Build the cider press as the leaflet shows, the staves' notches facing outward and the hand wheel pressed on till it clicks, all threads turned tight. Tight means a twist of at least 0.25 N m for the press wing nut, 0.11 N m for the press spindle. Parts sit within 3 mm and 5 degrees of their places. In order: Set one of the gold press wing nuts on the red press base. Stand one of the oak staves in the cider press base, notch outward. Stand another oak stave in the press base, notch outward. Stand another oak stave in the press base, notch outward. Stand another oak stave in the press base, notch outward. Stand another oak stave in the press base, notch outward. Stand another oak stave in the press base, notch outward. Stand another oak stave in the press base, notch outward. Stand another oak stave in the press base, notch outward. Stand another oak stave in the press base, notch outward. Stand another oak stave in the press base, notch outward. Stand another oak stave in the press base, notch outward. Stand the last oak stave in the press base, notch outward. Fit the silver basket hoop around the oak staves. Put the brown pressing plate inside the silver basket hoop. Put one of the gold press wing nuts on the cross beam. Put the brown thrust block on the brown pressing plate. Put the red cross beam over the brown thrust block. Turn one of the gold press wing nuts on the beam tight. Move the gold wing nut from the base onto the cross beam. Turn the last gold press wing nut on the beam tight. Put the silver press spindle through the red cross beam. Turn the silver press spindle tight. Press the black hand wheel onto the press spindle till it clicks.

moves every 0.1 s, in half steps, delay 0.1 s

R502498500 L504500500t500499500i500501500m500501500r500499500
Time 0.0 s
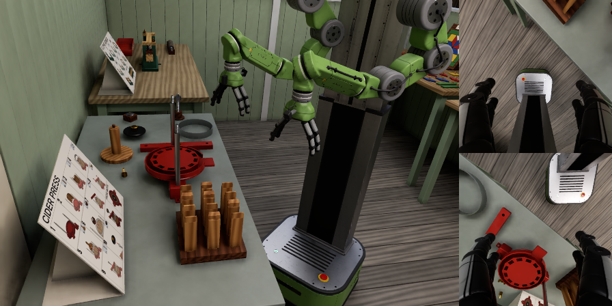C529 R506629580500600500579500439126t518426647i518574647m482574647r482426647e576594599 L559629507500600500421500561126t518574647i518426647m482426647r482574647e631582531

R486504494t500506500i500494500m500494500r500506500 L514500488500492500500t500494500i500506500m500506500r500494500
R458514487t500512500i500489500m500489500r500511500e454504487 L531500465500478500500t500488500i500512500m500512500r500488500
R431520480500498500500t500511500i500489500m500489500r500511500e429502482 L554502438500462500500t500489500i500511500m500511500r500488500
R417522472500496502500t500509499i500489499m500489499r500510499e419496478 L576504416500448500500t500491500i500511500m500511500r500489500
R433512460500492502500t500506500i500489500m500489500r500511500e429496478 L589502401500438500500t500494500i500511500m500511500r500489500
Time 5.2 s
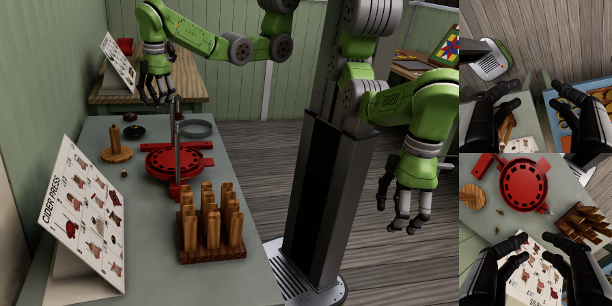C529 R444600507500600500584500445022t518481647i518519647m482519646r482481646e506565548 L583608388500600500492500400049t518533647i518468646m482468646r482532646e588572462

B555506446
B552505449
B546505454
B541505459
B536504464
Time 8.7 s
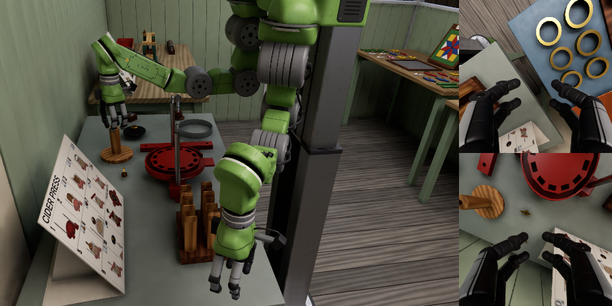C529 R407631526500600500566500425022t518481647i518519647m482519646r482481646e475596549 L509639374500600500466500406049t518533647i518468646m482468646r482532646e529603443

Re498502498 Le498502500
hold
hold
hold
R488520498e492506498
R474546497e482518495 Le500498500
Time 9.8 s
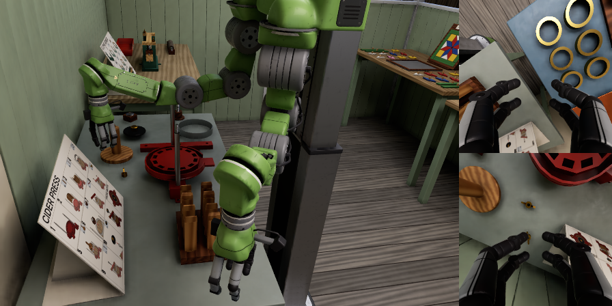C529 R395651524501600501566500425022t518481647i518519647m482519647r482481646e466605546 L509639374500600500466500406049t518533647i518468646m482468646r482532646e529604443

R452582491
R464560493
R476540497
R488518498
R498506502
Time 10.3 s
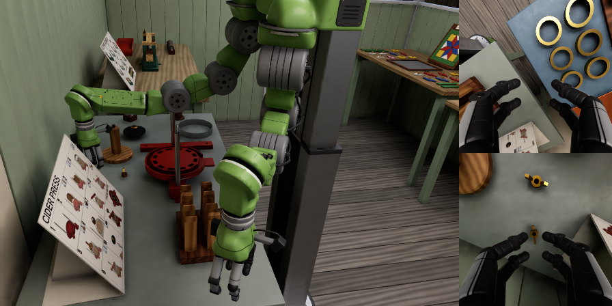C529 R384670521501600501566500425022t518481647i518519647m482519647r482481646e457608544 L509640374500600500466500406049t518533647i518468646m482468646r482532646e529604443

hold
hold
hold
hold
hold
R500500504
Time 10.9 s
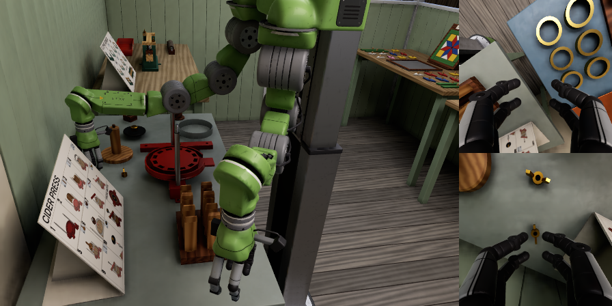C529 R383671521500600500566500425022t518481647i518519647m482519647r482481646e457608544 L509640374500600500466500406049t518533647i518468646m482468646r482532646e529604443

hold
R500498504
hold
hold
R500520502500494500500
R500540502500490500500
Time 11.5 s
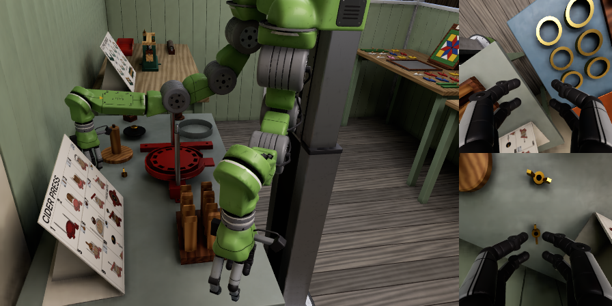C529 R383671522500600500566500425022t518481647i518519647m482519647r482481646e457608544 L509640374500600500466500406049t518533647i518468646m482468646r482532646e529604443

R502554502500490500500
R500552502498494500500
R502548502e494496498
R502534502
R502518502500500502500
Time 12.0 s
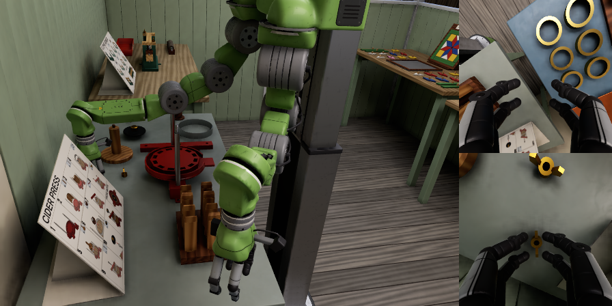C529 R383684522501600500571499429022t518481647i518519647m482519647r482481646e455609544 L509640374500600500466500406049t518533647i518468646m482468646r482532646e529604443

hold
hold
hold
Rt500503500i500497500m500497500r500503500
Rt500505500i500495500m500495500r500505500
Rt500505500i500495500
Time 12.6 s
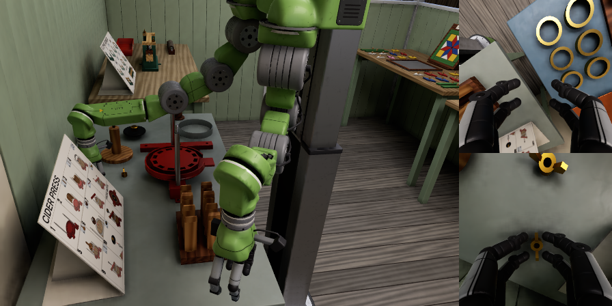C529 R383686522500600500571500429021t518482647i518518647m482518647r482482647e455609544 L509640374500600500466500406049t518533647i518468646m482468646r482532646e529604443

Rt500505500i500495500m500495500r500505500
Rt500505500i500495500m500495500r500505500
Rt500505500i500495500m500495500r500505500
Rt500505500i500495500m500495500r500505500
Rt500505500i500495500m500495500r500505500
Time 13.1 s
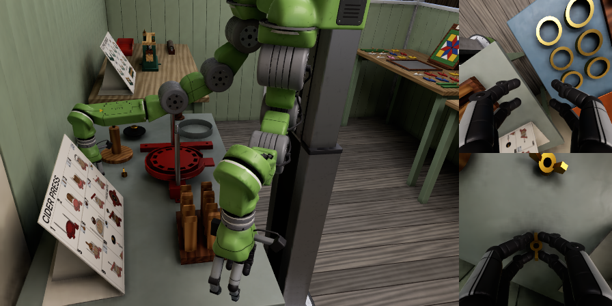C529 R383686522500600500571500429005t518490647i518511647m482511647r482489647e455609544 L509640374500600500466500406049t518533647i518468646m482468646r482532646e529604443

Rt500500499i500499500m500499500r500502500
Rt500506496i500490495m500490495r500509495
Rt500513493i500481490m500482490r500518490
Rt500518491i500475486m500475486r500524486
R502494500i500477487m500477487
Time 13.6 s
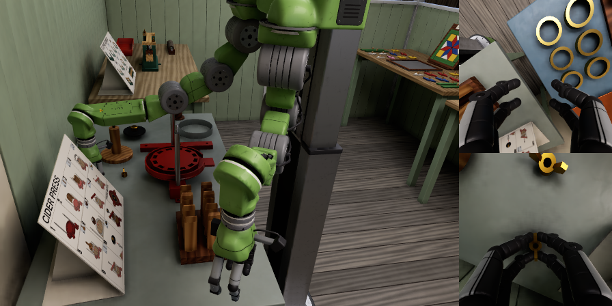C529 R383686522500600500571500429000t518492646i518508646m482508646r482492646e455609544 L509640374500600500466500406049t518533647i518468646m482468646r482532646e529604443

R502480500t500516492i500476487r500522488
R502468502
R502474502
R502492502
hold
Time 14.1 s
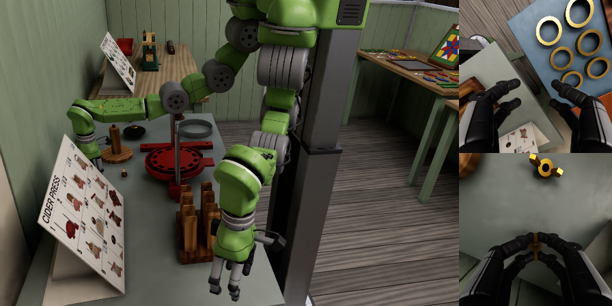C529 R383681522500600500571500429000t518493646i518508646m482508646r482492646e456609544 L509640374500600500466500406049t518533647i518468646m482468646r482532646e529604443

hold
R502500502
hold
hold
hold
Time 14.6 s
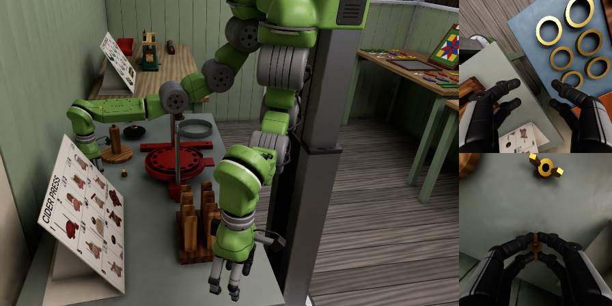C529 R383682522500600500571500429000t518493646i518508646m482508646r482492646e456609544 L509640374500600500466500406049t518533647i518468646m482468646r482532646e529604443

R502494502 L502494502
R502484502e498486500 L502484502e498490498
R500470502e498472500 L502470502e498476498
R500454502e498462500 L502454502e498460498
R502450502e498460500 L502452504e498454500
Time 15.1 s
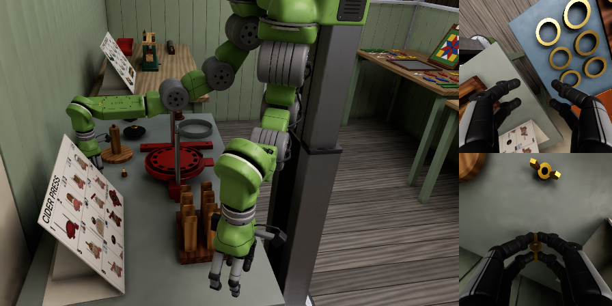C529 R383678521500600500571500429000t518493646i518508646m482508646r482492646e456606544 L509635374500600500466500406049t518533647i518468646m482468646r482532646e529601443

R504452502e498458500 L502454504e498456500
R502458502e498456500 L502456502e498458498
R500458502e496456500 L500456502e498458498
R502460502e498456500 L500460502e498460500
R502456502e498456500 L502458502e500460500
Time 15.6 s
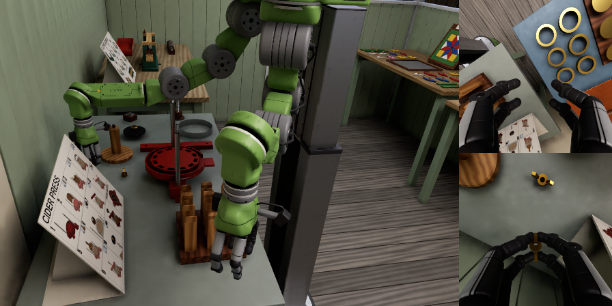C529 R383666522500600500571500429000t518493646i518508646m482508646r482492646e456596544 L509624374500600500466500406049t518533647i518468646m482468646r482532646e529590443

R502456502e498456500 L502456502e500458498
R502456502e498456500 L502456502e500458498
R502458502e498456500 L502458502e498458500
R502456502e498456500 L502456502e500458498
R502462502e498456500 L502462502e500464500
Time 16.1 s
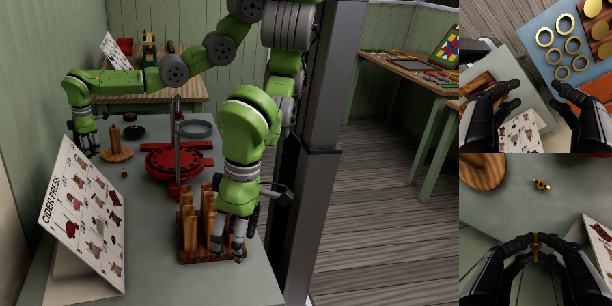C529 R383656522500600500571500429000t518493646i518508646m482508646r482492646e456585544 L509613374500600500466500406049t518533647i518468646m482468646r482532646e529579443

R502476502e496464498 L502476502e500478500
hold
hold
hold
hold
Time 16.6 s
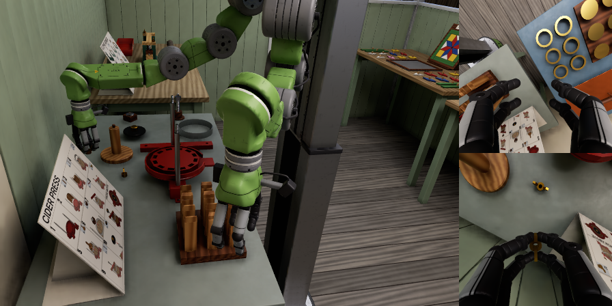C529 R383652522500600500571500429000t518493646i518508646m482508646r482492646e456579544 L509610374500600500466500406049t518533647i518468646m482468646r482532646e529574443

hold
B498498500
B493493500
B485484500
B476474500
B468465500
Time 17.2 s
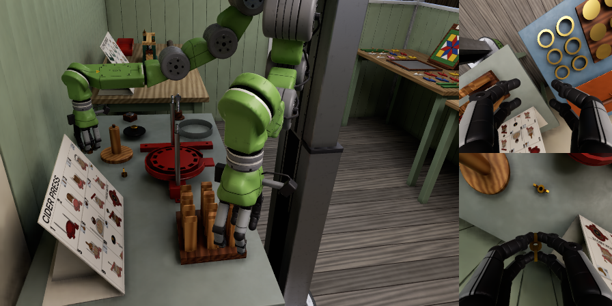C529 R384652524501600501571500429000t518493646i518508646m482508646r482492646e458579547 L510610376500600501466501406049t518533647i518468646m482468646r482532646e531574446

B462458500
B457453500
B455451500
B453450500
B454451500
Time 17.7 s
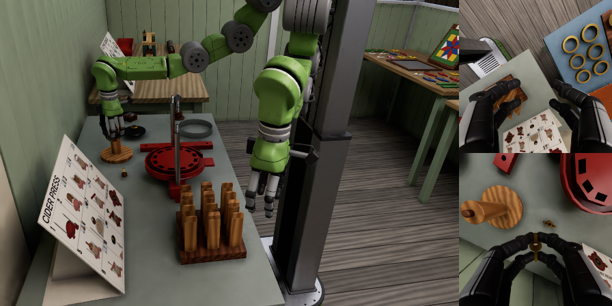C529 R400652550500600500571500429000t518493646i518508646m482508646r482492646e473579572 L526609403500600500466500406049t518533647i518468646m482468646r482532646e546574471

B456453500
B461457499
B466463499
B473471500
B481479500
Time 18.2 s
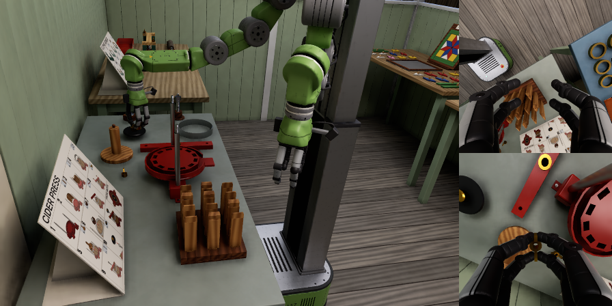C529 R416651577500600500571500429000t518493646i518508646m482508646r482492646e488579599 L541609429500600500466500406049t518533647i518468646m482468646r482532646e561574498

B490489500
hold
hold
hold
hold
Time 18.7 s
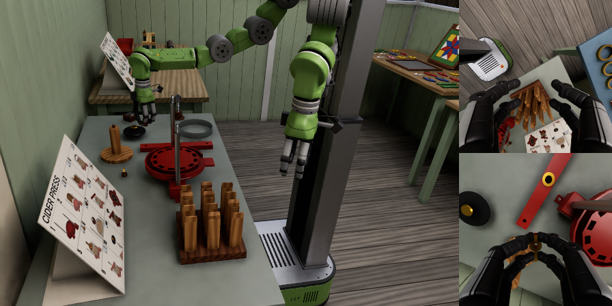C529 R419652583500600500571500429000t518493646i518508646m482508646r482492646e492578605 L545609435500600500466500406049t518533647i518467646m482467646r482532646e565574504

hold
hold
hold
hold
hold
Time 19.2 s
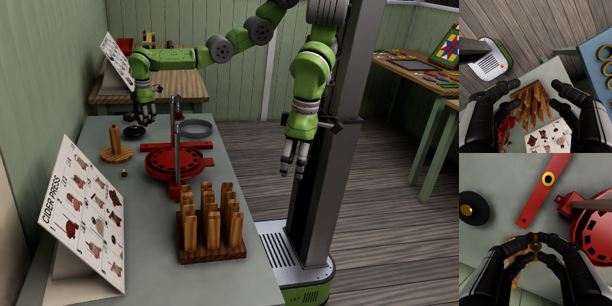C529 R419652584500600500571500429000t518493646i518508646m482508646r482492646e493579606 L545609436500600500466500406049t518533647i518467646m482467646r482532646e565574505

R523508517500492500500
R547518539500484500500
R578532560500478500500
R598538563500474500500
R618548548500478500500
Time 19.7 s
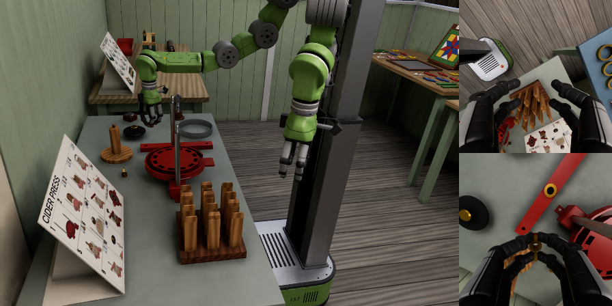C529 R427655589500600500577500436000t518493646i518508646m482508646r482492646e502586610 L545610435500600500466500406049t518533647i518467646m482467646r482532646e565574504

R627552524500486500500
R630554494500496498500
R627550474500504498500
R625548460500512498500
R623546456500518498500
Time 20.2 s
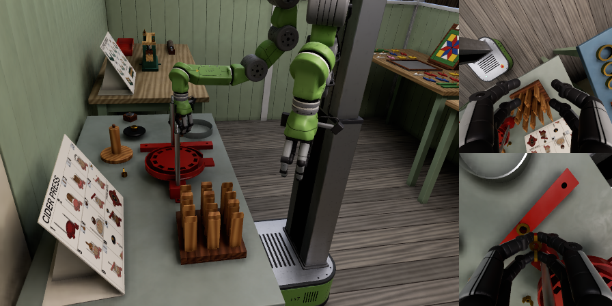C529 R458668593499600500583500444000t518493646i518508646m482508646r482492646e532599617 L545609435500600500466500406049t518533647i518467646m482467646r482532646e565574504

R611542457500518498500i500475486
R599536463500518498500
R579532470498516500500
R557530478498512500500
R532528489
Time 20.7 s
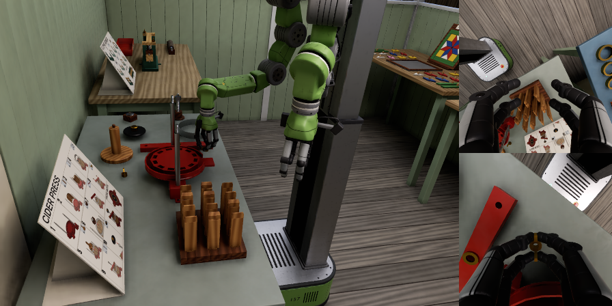C529 R484678583500600501573501432000t518493646i518508646m482508646r482492646e550603622 L545609435500600500466500406049t518533647i518467646m482467646r482532646e565574504

R514526496
R504524500
R500520502
hold
R502502502
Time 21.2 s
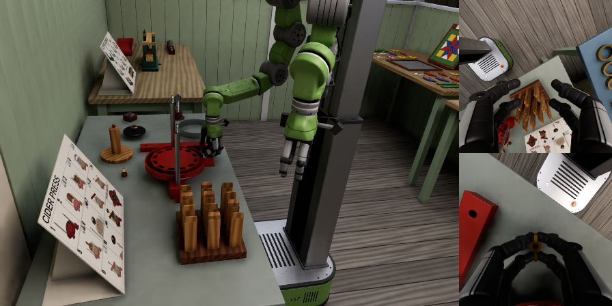C529 R489685581500600500571500430000t518493646i518508646m482508646r482492646e551604623 L545610435500600500466500406049t518533647i518467646m482467646r482532646e565574504

hold
hold
Rt500512495i500481490m500483492r500517492 Lt500497500i500502500m500502500r500498500
R500498502t500504498i500493497m500494497r500506497 Lt500492500i500508500m500508500r500492500
R500496502t500499500i500501500m500501500r500499500 Lt500488500i500511500m500511500r500489500
Ri500501500m500501500r500499500 Lt500490500i500511500m500511500r500489500
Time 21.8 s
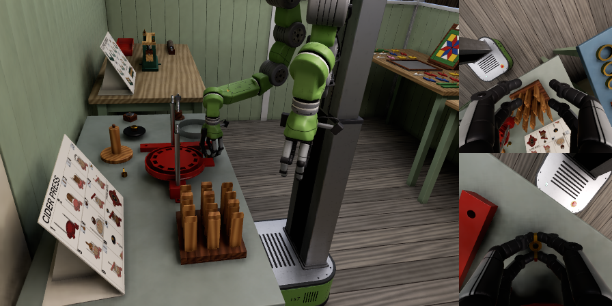C529 R489685581500600500571500430001t518492646i518509646m482508646r482492646e551605623 L545610435500600500466500406040t518527647i518472646m482472646r482528646e565574504

R502496502t500499500i500502500m500501500r500499500 Lt500491498i500512497m500512497r500488497
R502492502t500498500i500502500m500502500r500498500 Lt500499500i500501500m500501500r500499500
R502474502t500494500i500505500m500505500r500494500 Lt500497499i500504499m500504499r500496499
R500454504t500498500i500502500m500502500r500498500 Lt500486495i500518493m500518493r500481493
R494448508t500493500i500506500m500507500r500493500 Lt500500501i500499501m500499501r500501501
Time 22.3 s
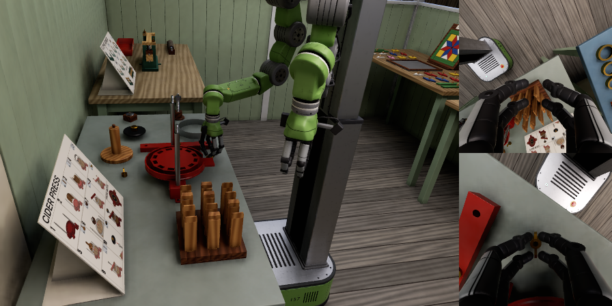C529 R489681581500600500571500430010t518487646i518513647m482513646r482487646e551604623 L545610435500600500466500406019t518518646i518482645m482482645r482517645e565574504

R484452516t500489500i500510500m500511500r500489500 L498500504500498500500i500495503m500495503r500505503
R463452539t500484500i500515500m500516500r500484500 L478514515500490500500
R440446564t500485500i500516500m500516500r500485500 L457528527500482500500e492526512
R430442584i500511500 L437542538500474500500e491530520
R429438598502502500500e482490495 L425548542500470500500r500501500e489526522
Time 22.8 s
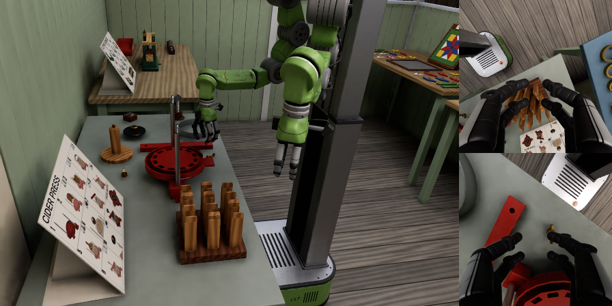C529 R478666593500600499571500430047t518468647i518531647m482531646r482469646e549601622 L537615439500600500476500403021t518519647i518481647m482481647r482518647e564578507

R437436608m500502500e468482497 L419554544500466500500e489526522
R449436612r500499500 L419554544500466500500e486534514
R463432615 L421550542498466502500e484540510
R480432619 L421552542500466502500e482542509
R494432622 L425548542500468502500
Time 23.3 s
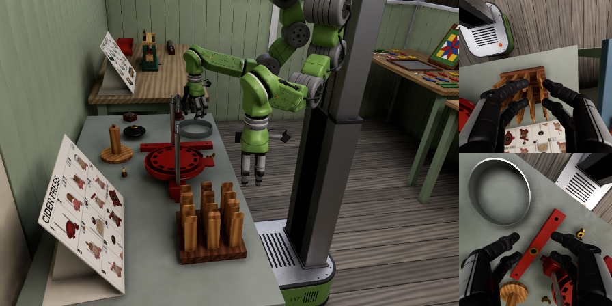C529 R466652618500600499571500429050t518467647i518533647m482533646r482468646e544598622 L518627449501600500503500400021t518519647i518481647m482481647r482519647e561585510

R508432624e490466512 L431546538500472502500
R520434621502502498500 L455542525500482502500
R530436621 L478536513500490502500
R538438619 L496522506
R544436619
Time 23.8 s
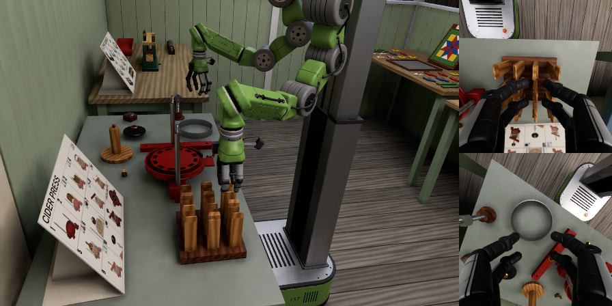C529 R470635648500600499570500429050t518467647i518533647m482533646r482468646e542590626 L506639456501600501520501402021t518519647i518481647m482481647r482519647e557592510

R548436617 L502498500
R550436617
R549436615502502498500
R551434613
R549438603e485462538
